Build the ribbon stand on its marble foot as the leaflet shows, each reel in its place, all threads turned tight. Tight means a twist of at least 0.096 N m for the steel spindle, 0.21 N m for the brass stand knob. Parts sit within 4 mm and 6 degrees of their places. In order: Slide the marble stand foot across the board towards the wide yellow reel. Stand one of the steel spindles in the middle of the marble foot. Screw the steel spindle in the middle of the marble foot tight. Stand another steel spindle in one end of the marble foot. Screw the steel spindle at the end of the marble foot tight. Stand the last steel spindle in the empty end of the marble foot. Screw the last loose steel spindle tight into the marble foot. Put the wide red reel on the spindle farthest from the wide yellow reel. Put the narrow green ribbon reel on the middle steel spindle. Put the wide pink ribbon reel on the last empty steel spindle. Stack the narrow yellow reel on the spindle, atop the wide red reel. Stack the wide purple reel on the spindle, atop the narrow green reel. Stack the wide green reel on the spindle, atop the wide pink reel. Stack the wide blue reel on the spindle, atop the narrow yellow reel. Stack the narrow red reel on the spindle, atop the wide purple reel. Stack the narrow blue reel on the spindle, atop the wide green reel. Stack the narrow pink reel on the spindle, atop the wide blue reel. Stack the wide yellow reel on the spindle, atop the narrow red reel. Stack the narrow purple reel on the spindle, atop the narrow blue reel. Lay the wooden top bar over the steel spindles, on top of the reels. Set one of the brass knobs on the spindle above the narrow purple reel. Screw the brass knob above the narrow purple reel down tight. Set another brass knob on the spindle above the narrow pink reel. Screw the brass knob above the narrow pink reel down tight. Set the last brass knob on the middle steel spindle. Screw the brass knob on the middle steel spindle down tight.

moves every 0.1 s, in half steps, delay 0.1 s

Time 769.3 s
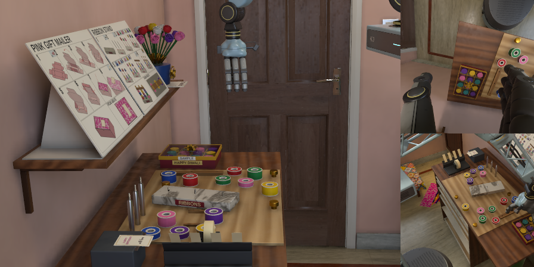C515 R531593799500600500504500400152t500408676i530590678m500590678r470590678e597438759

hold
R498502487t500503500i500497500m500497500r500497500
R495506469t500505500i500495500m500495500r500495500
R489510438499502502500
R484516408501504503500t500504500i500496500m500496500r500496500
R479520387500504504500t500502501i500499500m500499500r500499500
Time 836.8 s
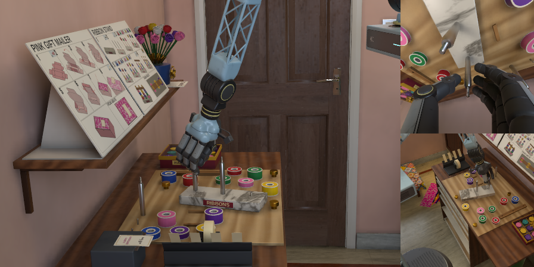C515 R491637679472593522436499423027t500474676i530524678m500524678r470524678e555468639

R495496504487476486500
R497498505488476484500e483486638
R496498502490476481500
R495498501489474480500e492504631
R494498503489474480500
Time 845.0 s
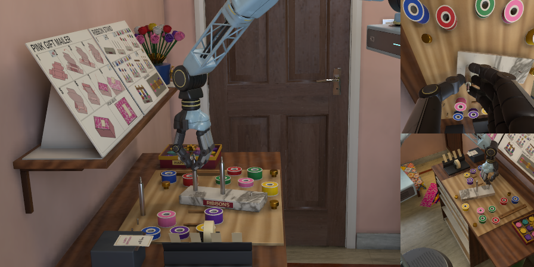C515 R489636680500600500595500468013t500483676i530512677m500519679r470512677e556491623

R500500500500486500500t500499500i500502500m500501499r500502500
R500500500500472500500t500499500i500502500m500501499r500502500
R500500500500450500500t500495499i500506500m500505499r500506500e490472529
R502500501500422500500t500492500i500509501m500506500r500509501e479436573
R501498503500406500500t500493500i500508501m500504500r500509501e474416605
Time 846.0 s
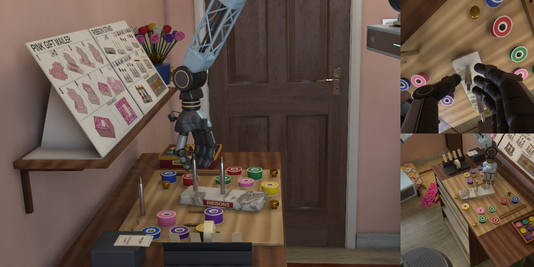C515 R489636679500600501566500575028t500474676i530523678m500525678r470523678e551475644

R503500502498398499500
R501500498500396500500
R501500498500394500500
R502500501500394500500
R502500504500392500500
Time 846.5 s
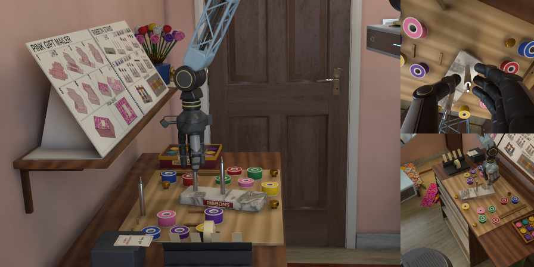C515 R490636679500600500476500597027t500474676i530524678m500524678r470524678e549470657

R501498503500392500500
R502500501498392499500
R502500501498394499500
R501500503500394500500
R502500501500392500500
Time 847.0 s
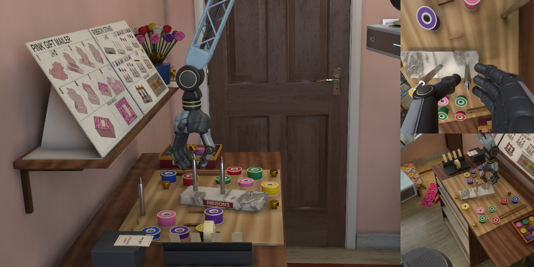C515 R490636680500600500405500533027t500474676i530524678m500524678r470524678e548467672

R502500501500392500500
R499498502500394500500
R499498502500394500500
R499500502500392500500
R499500502499392497500
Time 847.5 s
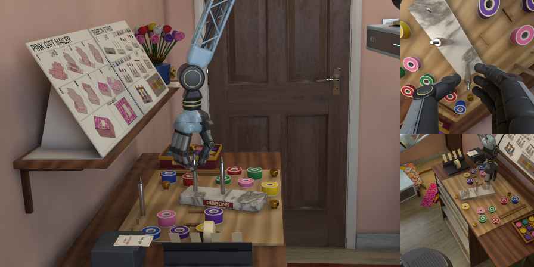C515 R490636680500600500421500438027t500474676i530524678m500524678r470524678e547466685

R499500502499394497500
R499500502500394500500
R500502500500394500500
R500500500500392500500
R498500499498394499500
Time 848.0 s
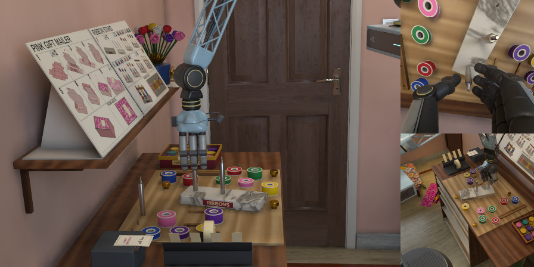C515 R490636680500600501509501400027t500474676i530524678m500524678r470524678e548469700

R498500499498396499500
R500500500500400500500
R500500500499402502500
R498500499500404500500
R500500500500406500500
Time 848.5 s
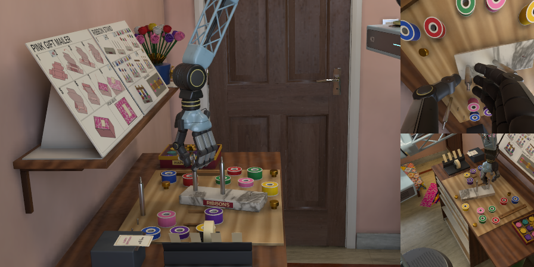C515 R489636680500600500586500449027t500474676i530524678m500524678r470524678e549474713

R501500498498410499500e509530553
R501500498498426499500
R500500500500446500500
R498500499499472502500
hold
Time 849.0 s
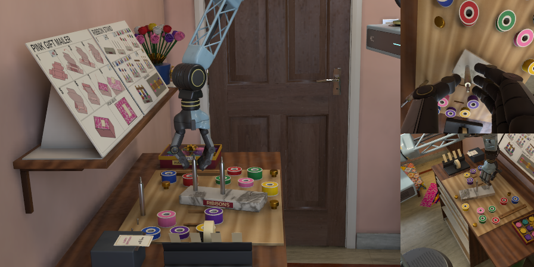C515 R489636680500600500599500513027t500474676i530524678m500524678r470524678e550480723

hold
Rm500499500r500499500
Rt500504500i500497500m500496500r500496500
Rt500507500i500493500m500492500r500495500
Rt500510500i500491500m500495500r500495500
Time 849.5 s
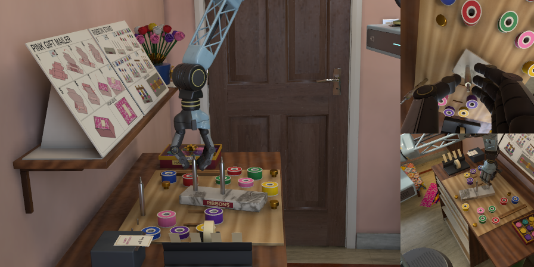C515 R489636679500600500599500514023t500475676i530522678m500522678r470522678e551480724

Rt500505500i500496500m500495500r500495500
Rt500505500i500496500m500500499r500495500
Rt500503499i500499500m500497499r500498499
Rt500509496i500496499m500494498r500497498
Rt500507497i500498499
R500500500500516500500t500507497i500497499m500493498r500498499
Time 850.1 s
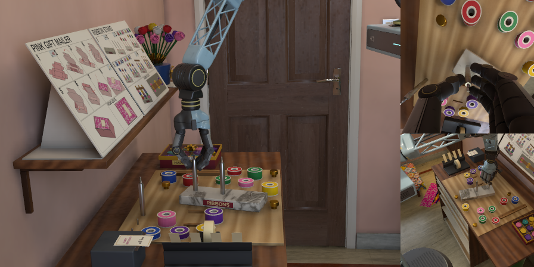C515 R489636679500600500599500514012t500483675i530515678m500519678r470515677e551480724

R502498501500538500500
R502498501500562500500t500507497m500492498
R502498501500584500500t500508497i500498499r500498500
R502498501500594500500t500510496i500498499m500491497
R502500501500598500500t500511496i500497499m500490497r500497500
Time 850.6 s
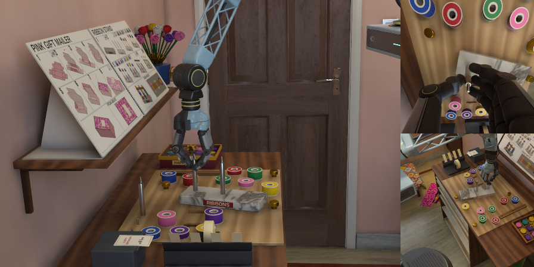C515 R489636680500600500596500472011t500484675i530512677m500518678r470513676e550477719

R502498501500600500500
R502498501501604498500t500510496
R503500499501606498500t500509497
R501500498500608500500t500508497m500490497
R501500498502610501500t500507497i500501500m500491497r500501500
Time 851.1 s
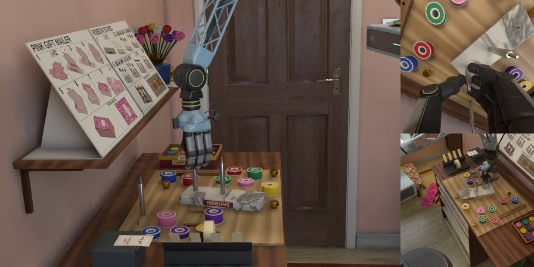C515 R490636680500600500534500406011t500485675i530509676m500519679r470510676e548471707

R501500498500610500500t500506498i500501501m500491498
R500500500500610500500i500502501m500492498
R500500500500610500500t500506498m500491498r500501501
R500500500501610498500t500505498
R498500499501610498500m500492497r500501500
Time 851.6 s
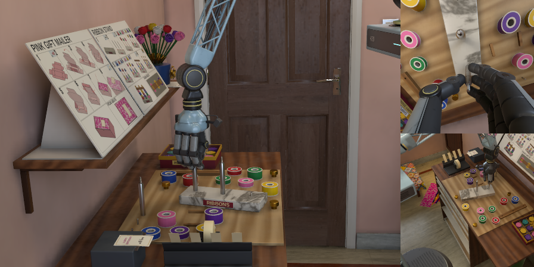C515 R490636680500600499438499422011t500484676i530511676m500519679r470511676e547467692

R500500500500610500500r500501500
R500500500500610500500t500505498i500501501m500493498
R499500502501612498500
R499500502501612498500i500501500
R500500500502610501500
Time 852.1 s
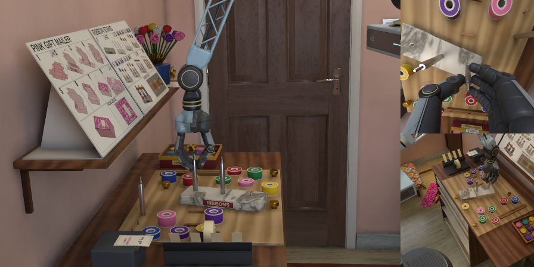C515 R490636679500600500401500513011t500483676i530512677m500518679r470512677e547467678

R500502500502610501500
R500502500500610500500
R500500500500610500500
R499500502500610500500
R499500502500608500500
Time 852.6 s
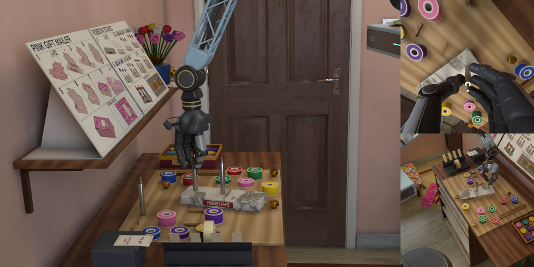C515 R490636679500600500459500591011t500483676i530512677m500518679r470512677e548468663

R499500502500604500500
R499500502500602500500
R499502502500602500500
R499500502501600498500
R499500502501596498500
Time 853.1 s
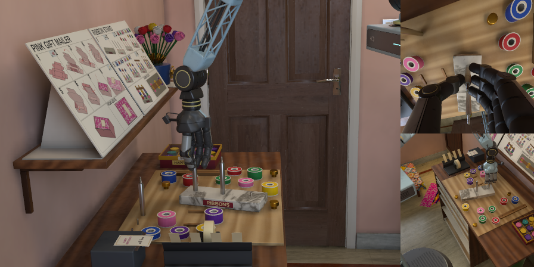C515 R490636679500600500553500585011t500483676i530512677m500518679r470512677e550473650

R501502503500596500500e509532443
R501502503500596500500e517550418
R502502501500596500500e523576396
R502502501500594500500e529590392
R502502501500590500500e533598402
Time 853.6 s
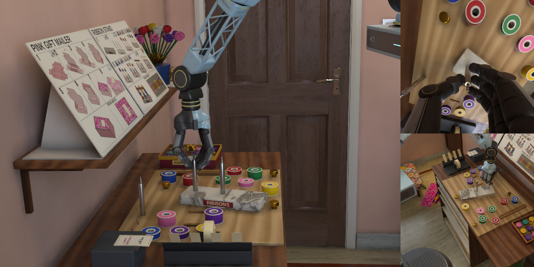C515 R489636680500600500599500512011t500483676i530512677m500518679r470512677e554484631

R501500503500578500500e526572434
R502500501503562499500
R502502501500538500500
R501502503500514500500
R502500501500502500500
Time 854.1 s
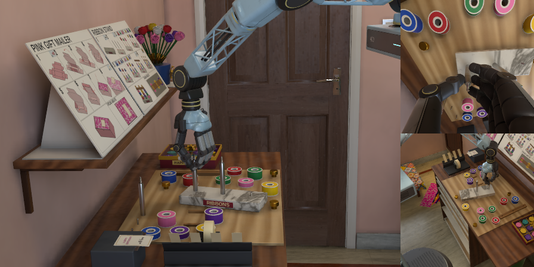C515 R489636680500600500587500451011t500483676i530512677m500518679r470512677e559499617

Rt500503500i500501501r500502501
Rt500502500m500494498
hold
Rt500502499m500497499
R500500500t500501500m500499500r500499500
Rt500500499m500501500
R500500500500498500500t500499500i500501500r500500499
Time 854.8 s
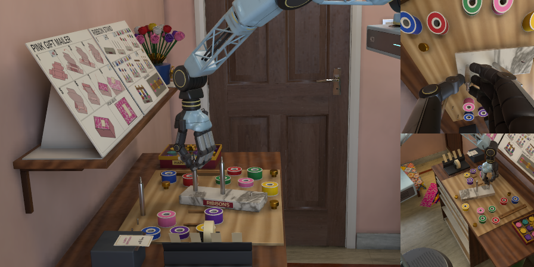C515 R489636680500600500587500450013t500482676i530513678m500518679r470514678e559498617

R500500500500490500500m500501500r500502500
R500500500500476500500t500499500i500502500m500501500
R500500500500456500500t500495499i500504499m500504499r500505500
R502500501500432500500t500491499i500509500m500506499r500508500e480448546
R500500500500414500500t500493499m500505499r500508500e471412583
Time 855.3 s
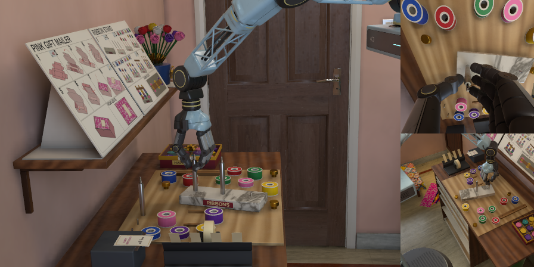C515 R490636680500600500596500472019t500479676i530516677m500521679r470517677e558497618

R497496501500406500500t500496501i500506501m500502500r500506501e469402607
R500498500500404500500t500499501e474416610
R498496496500404500500e482440589
R499498497500404500500i500501500
R501500498500402500500
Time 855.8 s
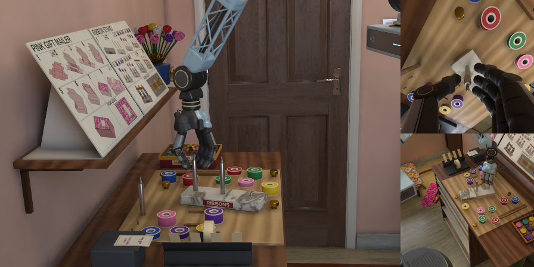C515 R489636680500600500583500556027t500474676i530523678m500525679r470524678e551476642

R503500499500402500500
R503500499500400500500
R502500501500398500500
R502500501499394497500
R502500501499392497500
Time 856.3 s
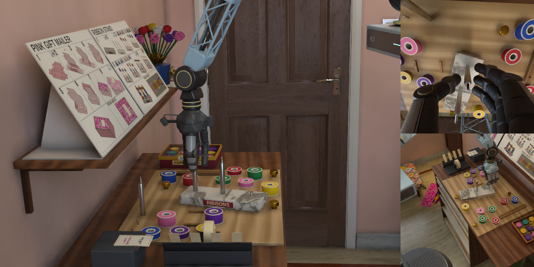C515 R490636679500600501505499600027t500474676i530524678m500524679r470524678e549471655

R502500501500390500500
R502498501499390502500
R502498501498390499500
R501500503498390499500
R502502501500388500500
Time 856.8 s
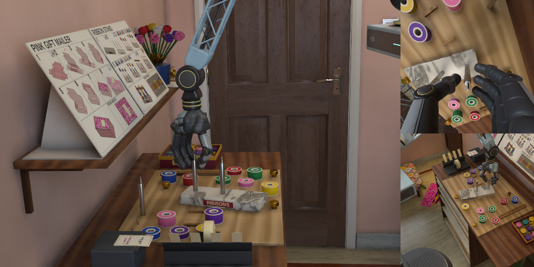C515 R490636680500600500417500556027t500474676i530524678m500524679r470524678e548467669

R502500501500388500500
R502498501500390500500
R500498504500390500500
R501500503500390500500
R499500502498390499500
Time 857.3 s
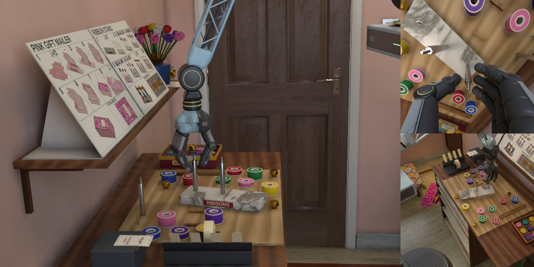C515 R490636680500600501409500458027t500474676i530524678m500524679r470524678e547466683

R500500500499390497500
R499500502500388500500
R499502502500388500500
R500500500500392500500
R498500499500394500500
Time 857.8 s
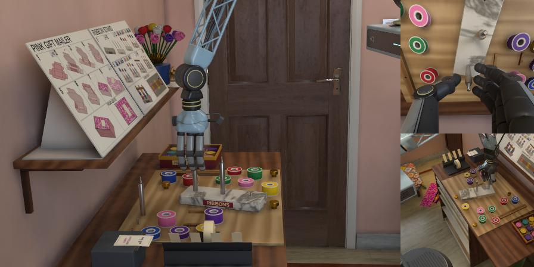C515 R490636680500600501490501401027t500474676i530524678m500524679r470524678e547469698

R498500499500396500500
R499500502500398500500
R500500500498402499500
R500500500498404499500
R500500500500412500500
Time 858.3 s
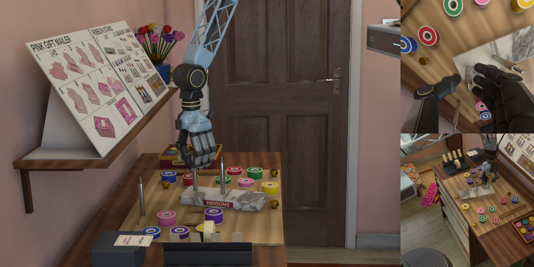C515 R489636680500600500575500433027t500474676i530524678m500524679r470524678e549473712

R498500499500428500500
R499500497500450500500
R500500500500476500500
R502500501
hold
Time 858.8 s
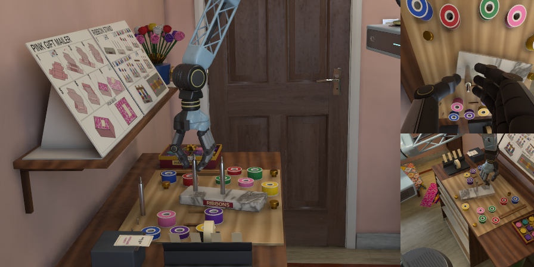C515 R489636680500600501597500475027t500474676i530524678m500524679r470524678e550477719

hold
Rt500504500i500497500m500496500r500497500
Rt500506500i500493500m500494500r500495500
Rt500506500i500495500m500494500r500495500
Rt500506500i500495500m500494500r500495500
Rt500506500i500495500m500494500r500495500
